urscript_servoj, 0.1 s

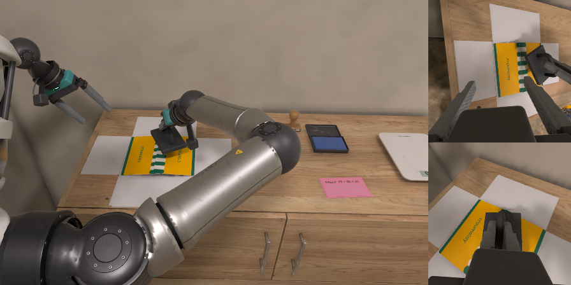R joints 110 56 -119 100 92 -32 21, 547 -166 908, 58 41 -70, 46 -88 -13, 12. L joints 110 32 -105 82 116 -59 50, 524 27 962, 23 -44 -87, 2 -89 46, 80. Torso joints 136. Camera -225 -306 1484, 77 0 -64, 1 -100 2
servoj([1.9186, 0.9822, -2.0713, 1.7538, 1.6001, -0.5500, 0.3607]) # right
rq_move(218) # right
servoj([1.9146, 0.5517, -1.8314, 1.4258, 2.0180, -1.0359, 0.8687]) # left
rq_move(1) # left
set_torso([0.136])

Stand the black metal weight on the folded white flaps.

servoj([1.8601, 0.9572, -2.0896, 1.7770, 1.5292, -0.4777, 0.3988]) # right
rq_move(255) # right
servoj([1.9150, 0.5520, -1.8315, 1.4273, 2.0172, -1.0347, 0.8697]) # left
